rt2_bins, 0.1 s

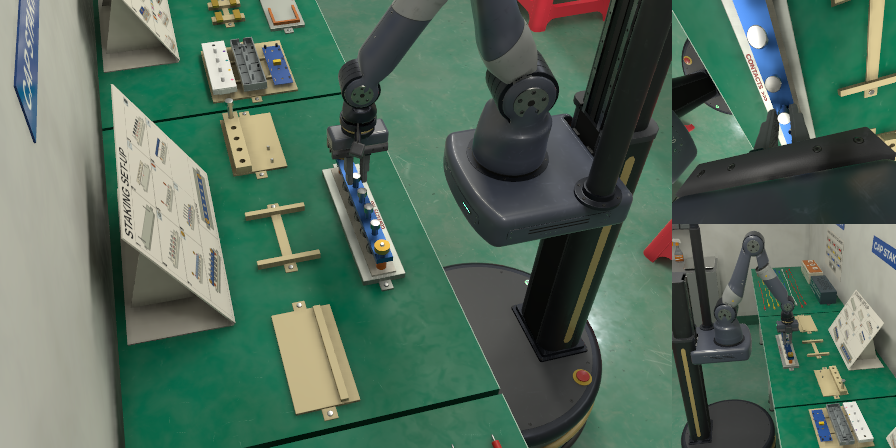R 368 -36 889, 1 0 -100, 100 0 1, 18. Base. Camera 698 1082 1925, -18 -68 -71, -97 25 0

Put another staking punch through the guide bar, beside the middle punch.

0 128 128 128 128 128 128 188 128 128 128
